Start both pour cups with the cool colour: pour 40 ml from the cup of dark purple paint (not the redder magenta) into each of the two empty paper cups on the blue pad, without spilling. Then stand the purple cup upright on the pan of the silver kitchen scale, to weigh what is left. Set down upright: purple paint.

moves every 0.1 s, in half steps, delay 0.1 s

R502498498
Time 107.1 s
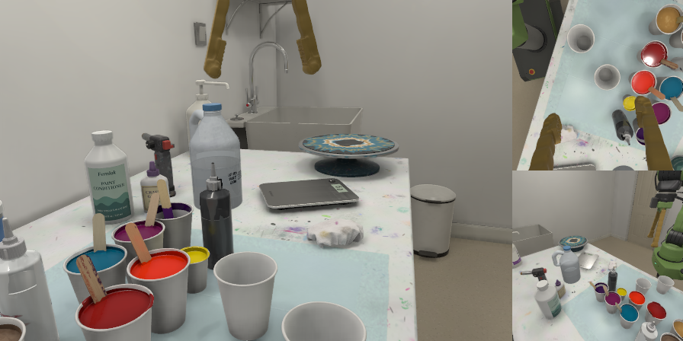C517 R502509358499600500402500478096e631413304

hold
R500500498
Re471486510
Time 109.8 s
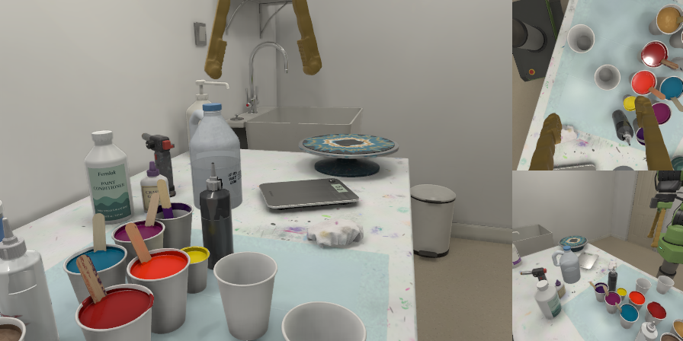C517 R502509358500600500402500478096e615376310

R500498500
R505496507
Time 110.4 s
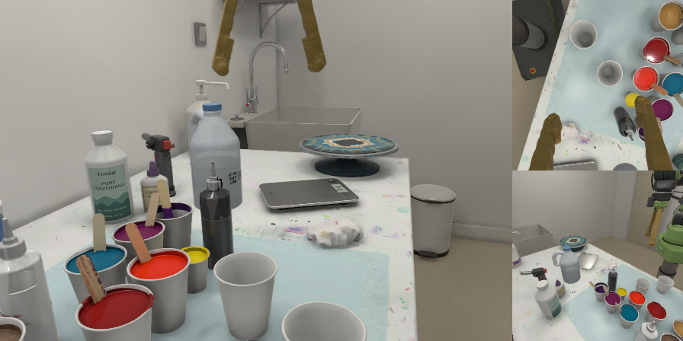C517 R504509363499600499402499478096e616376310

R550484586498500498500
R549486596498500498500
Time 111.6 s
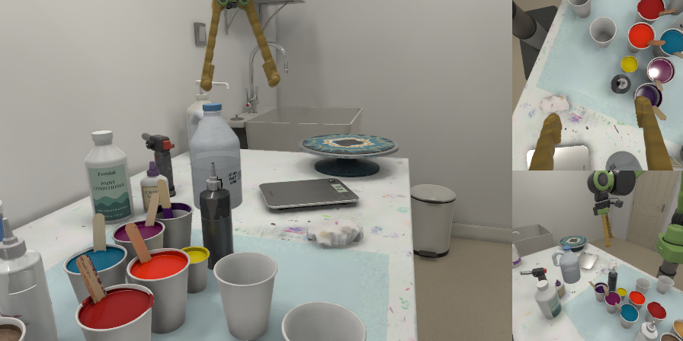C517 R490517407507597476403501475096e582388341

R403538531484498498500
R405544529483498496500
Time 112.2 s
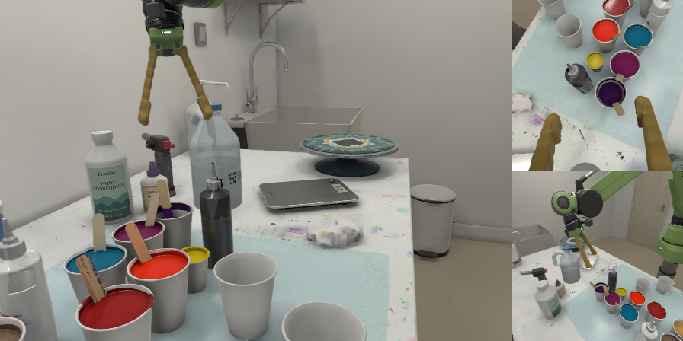C517 R462533416512590459404501472096e554412362

R490574471
R503552475
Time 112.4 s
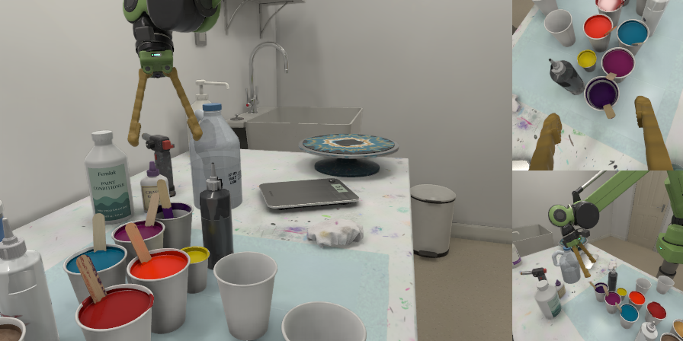C517 R458542414513589457404500472096e548418364

R502530484500500500500
R501514490
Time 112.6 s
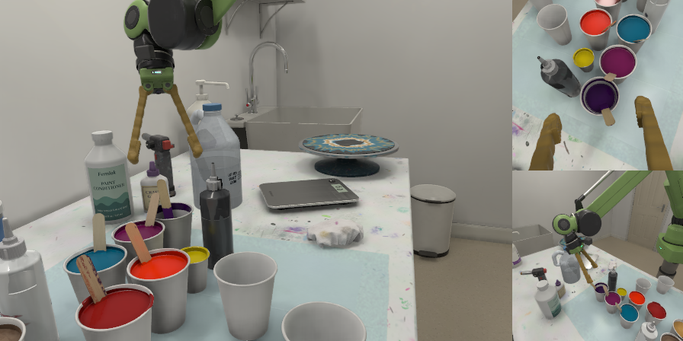C517 R458548411512589457404500472096e547420364

hold
hold
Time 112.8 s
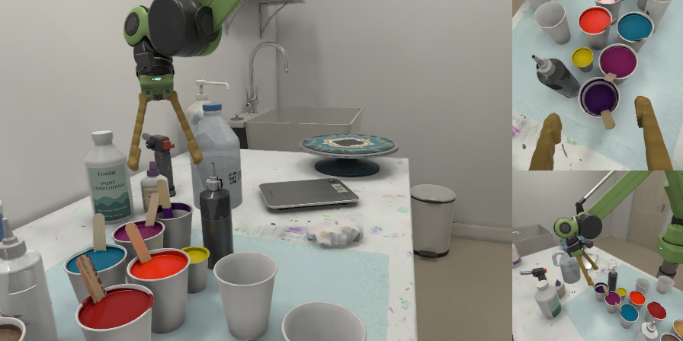C517 R458550410513589456404500472096e546421365

hold
hold
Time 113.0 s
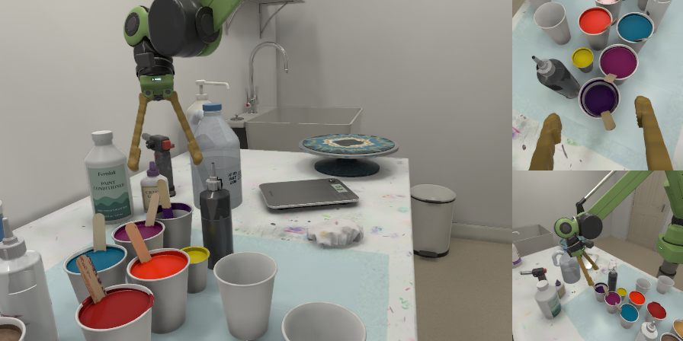C517 R458550410513589456404500472096e546420365

hold
R500496498
hold
R499496496
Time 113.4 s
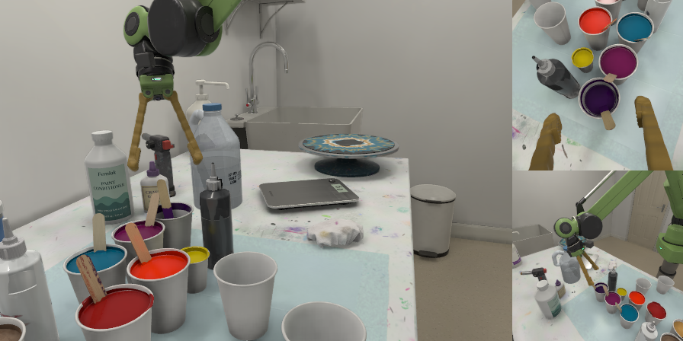C517 R458550410513589456404500472096e546420364

hold
hold
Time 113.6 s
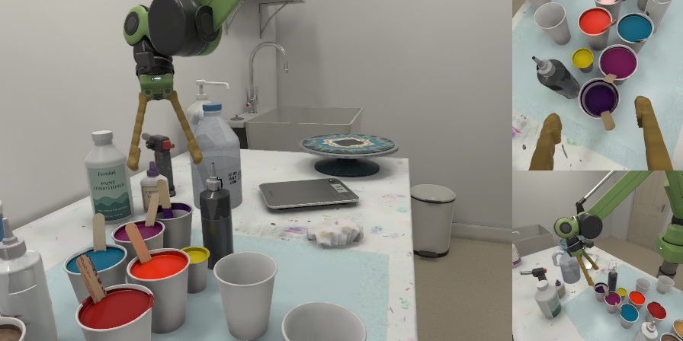C517 R458550410513589456404500472096e546420364

hold
R502500498
Re485522524
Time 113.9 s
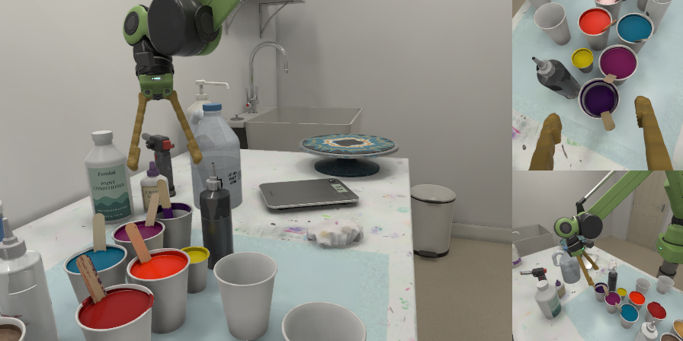C517 R458550410513589456404500472096e546420364

Re481516527
Re480512529
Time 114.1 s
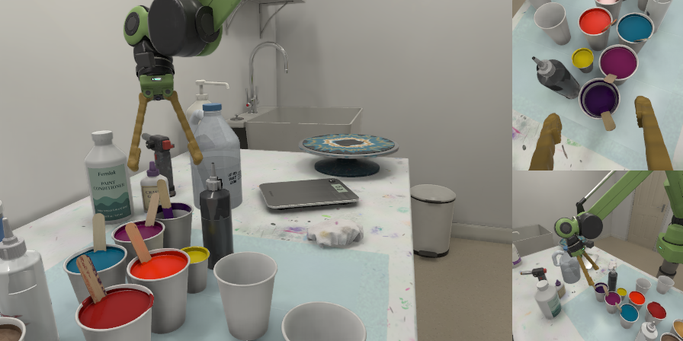C517 R458550410513589456404500472096e546420364

R500498498e480512529
Re481516527
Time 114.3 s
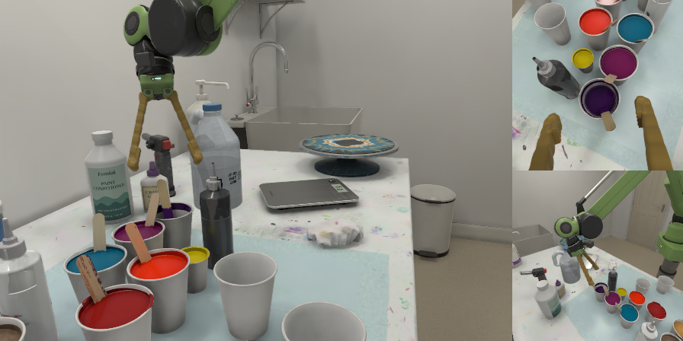C517 R458550410513589456404500472096e545418365

hold
hold
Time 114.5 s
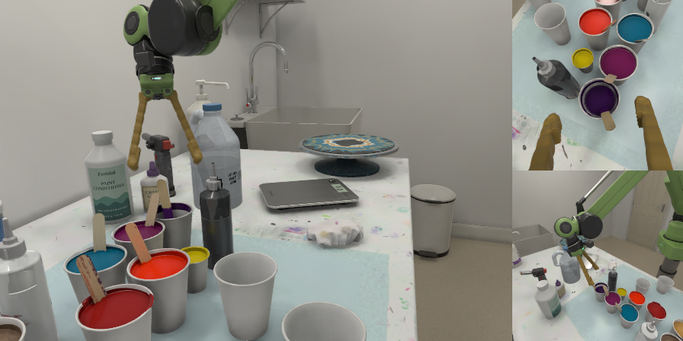C517 R458550410513589456404500472096e544417366

hold
hold
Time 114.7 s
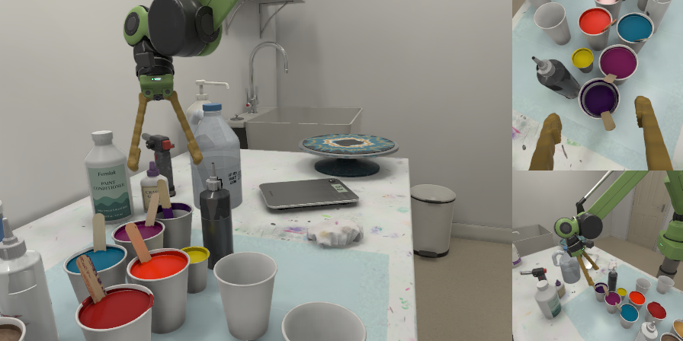C517 R458550410513589456404500472096e544417366

hold
R501506496
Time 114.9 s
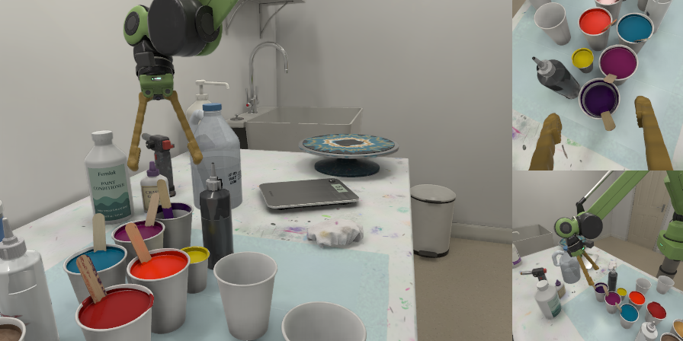C517 R458550410513589456404500472096e544417366

R501518492
R502538486
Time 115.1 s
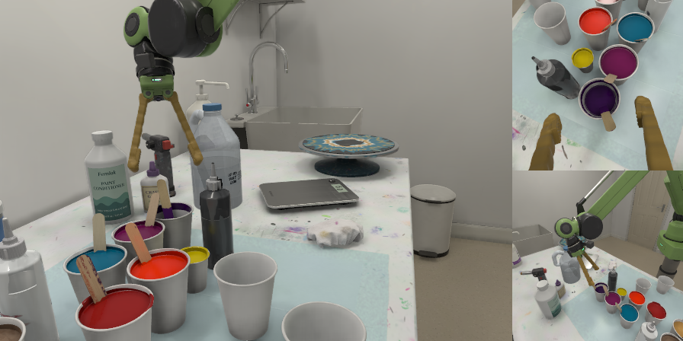C517 R458551410513589456404500472096e544417366

R503552479
R505558475
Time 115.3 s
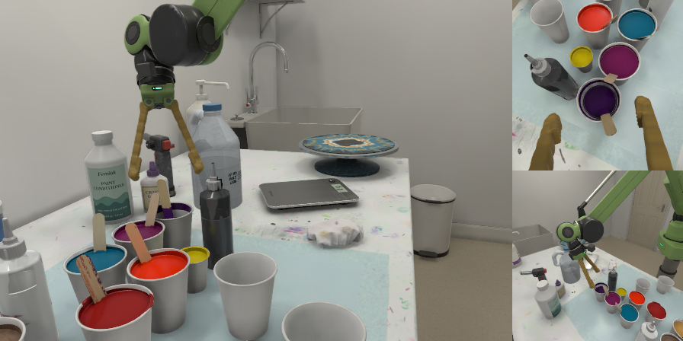C517 R458556408513589456404500472096e543418366

R505556475
R507552475
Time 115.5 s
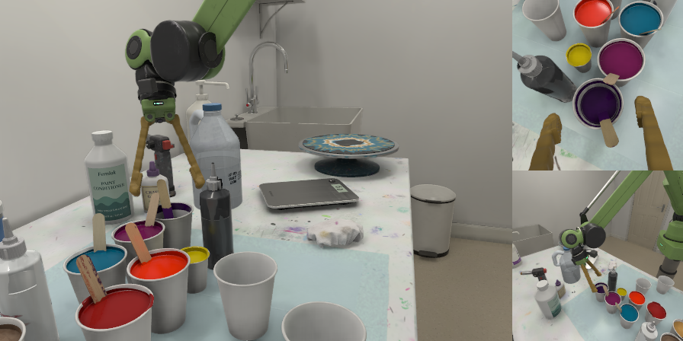C517 R459562406513589456404500472096e541421367

R507550475
R507548475
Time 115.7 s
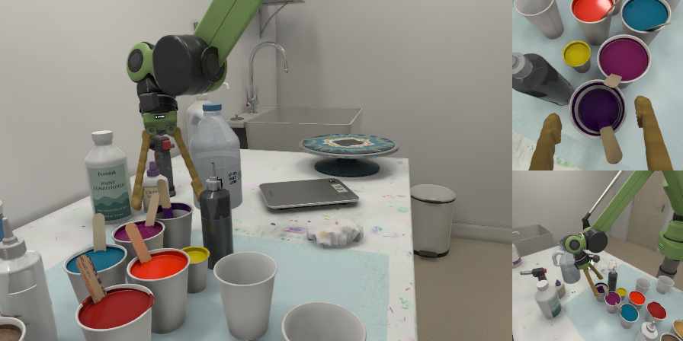C517 R459568403513589456404500472096e540423367

R507546475
R506536481
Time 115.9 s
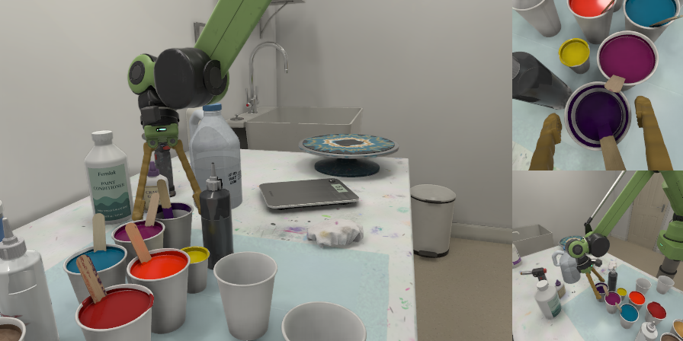C517 R460573401512589456404500472096e538425367

R504522485
R503508492
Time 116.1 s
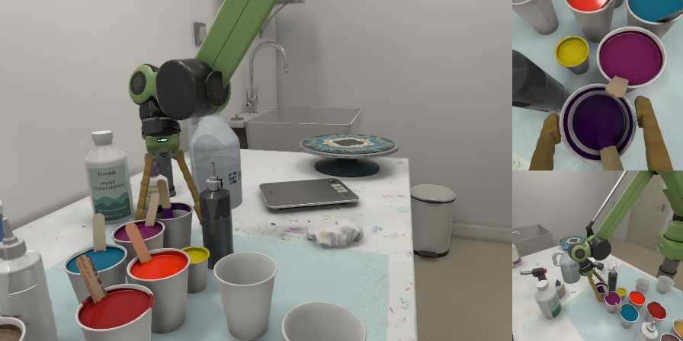C517 R461577399513589456404500472096e537427367

hold
hold
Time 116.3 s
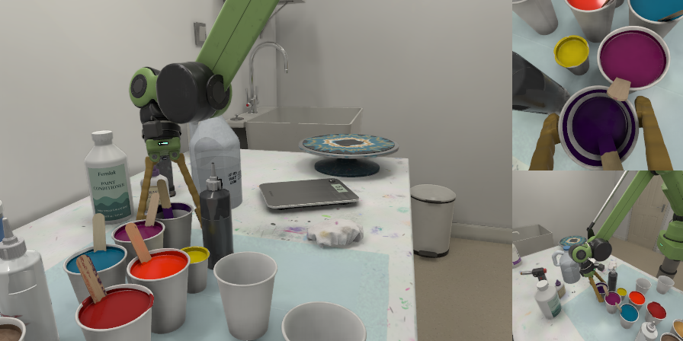C517 R461577398513589456404500472096e536427367

R500498498500500500467
hold
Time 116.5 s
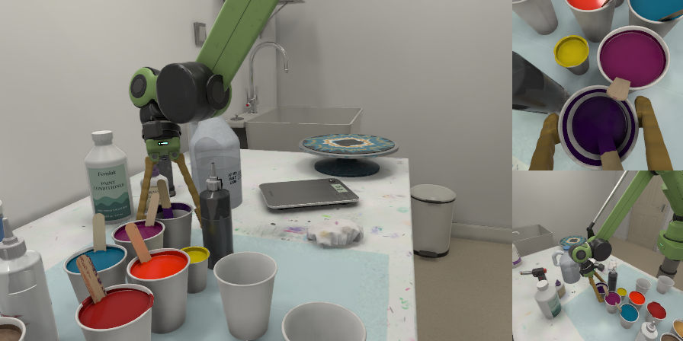C517 R461577399513589456404500472096e536427367

hold
hold
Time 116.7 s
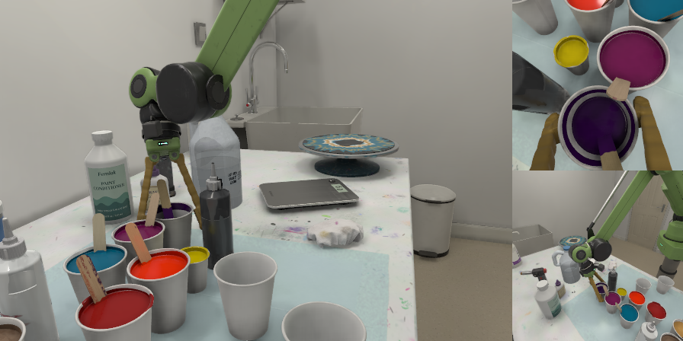C517 R461577398513589456404500472089e536427367

hold
hold
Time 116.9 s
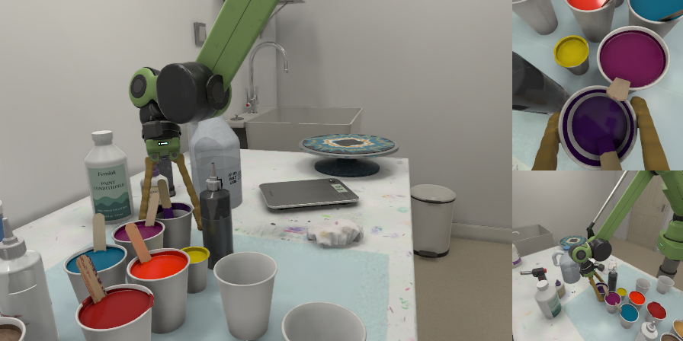C517 R461577398513589456404500472084e536427367

hold
hold
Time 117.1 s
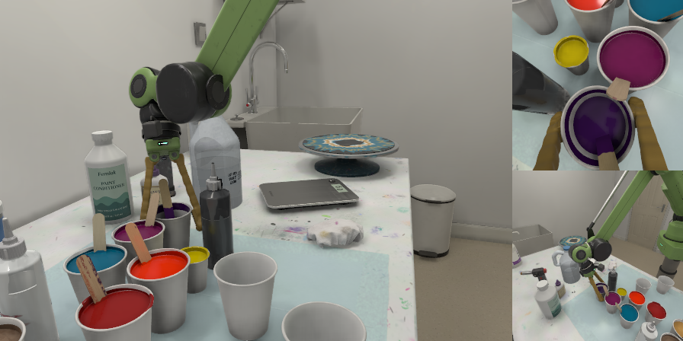C517 R461577398513589456404500472078e536427367

hold
hold
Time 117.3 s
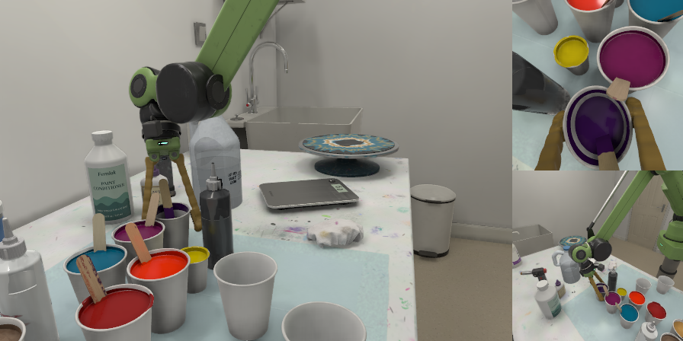C517 R461577399512589456404500472073e536427367

hold
hold
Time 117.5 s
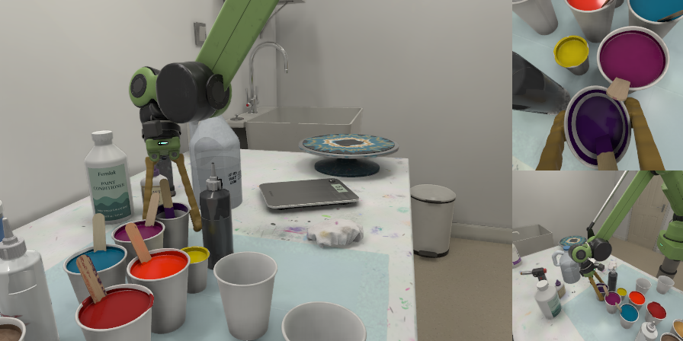C517 R461577399512589456404500472070e536427367

R501492504
R502480512500500500491
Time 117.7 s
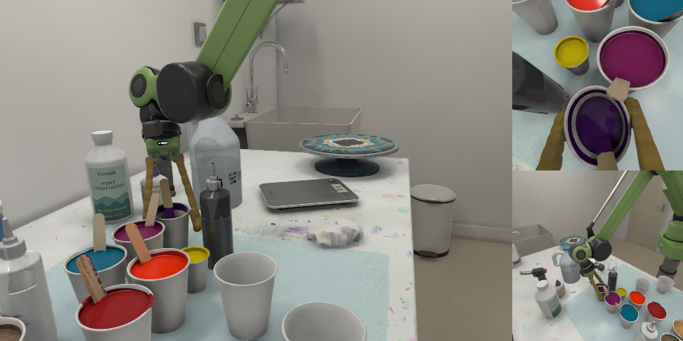C517 R461577399513589456404500472070e536427367

R505460524
R508438533
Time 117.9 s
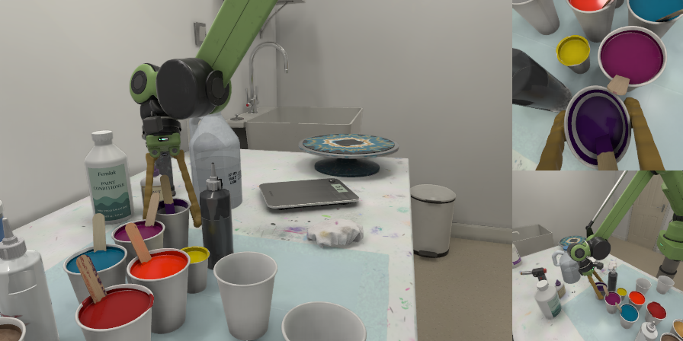C517 R461575400513589456404500472070e537427368

R511416535504500501500
R516404532
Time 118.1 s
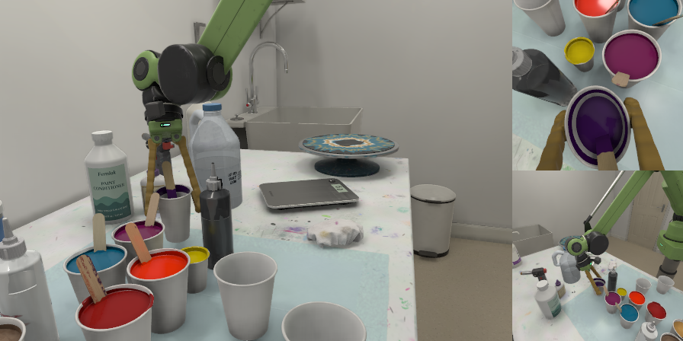C517 R462568404513589456404500472069e539424368

R519394526506500501504
R523396521506502501500
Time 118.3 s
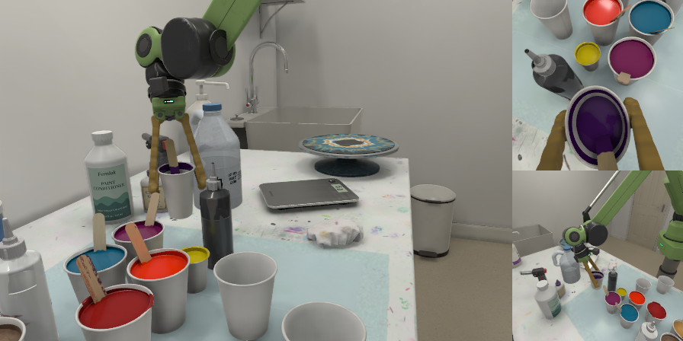C517 R464557408512590458404500472068e544418366

R540408511506506501500
R563426500508512501500
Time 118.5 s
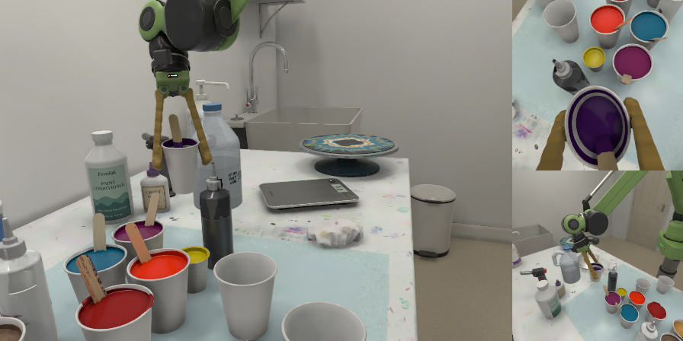C517 R466547410511591460404500473069e549411364

R583448489510518503500
R596468475510522503500
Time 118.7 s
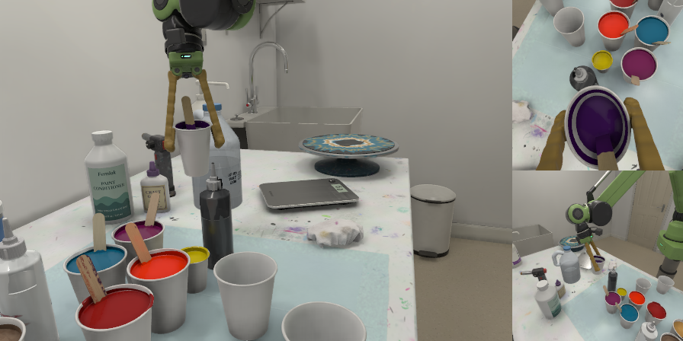C517 R473540410509592462402500478069e556403361

R600480465510524501500
R593486454512526498500
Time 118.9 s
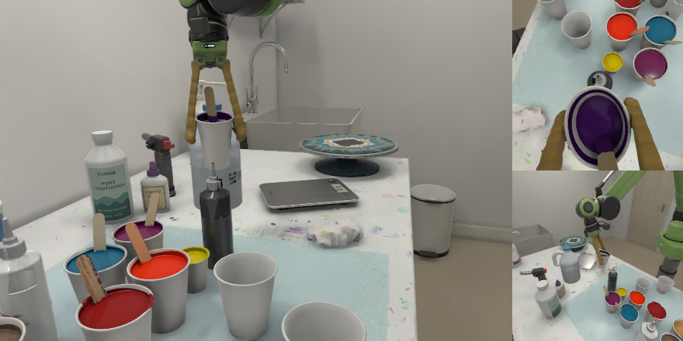C517 R484538407504594466401499487069e564395357

R576496434514528498500
R562504415514530498500
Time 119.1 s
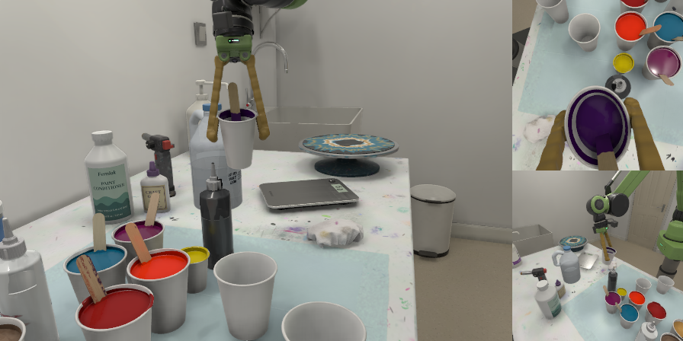C517 R493537402501595469400500497069e572389351

R550508407514530496500
R548508403516532496500
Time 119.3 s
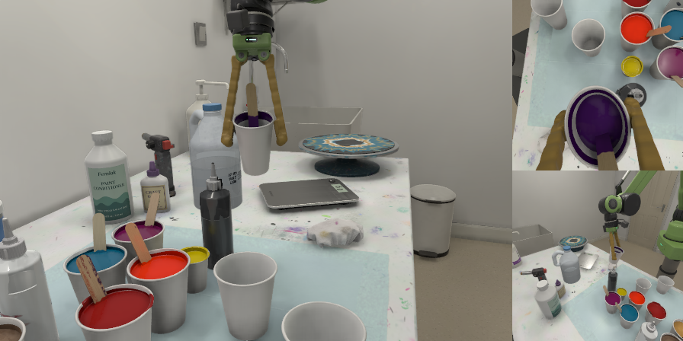C517 R499538393498597474400500508069e578384345

R548508401516530496500
R546510401516528498500
